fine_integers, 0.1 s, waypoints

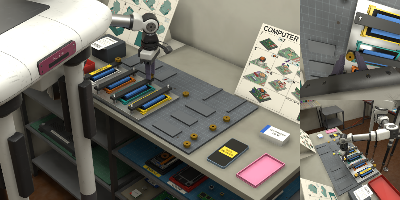R 752 -13 921, 1 0 -100, -99 -17 -1, 33. Base. Camera -774 -891 1929, 73 42 -54, 49 -87 -2
75197,-1254,92069,-23969,20189,-48,3315,0,0,0

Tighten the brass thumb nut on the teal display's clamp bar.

75208,-1305,92091,-26856,16176,-96,3315,31,-46,-1
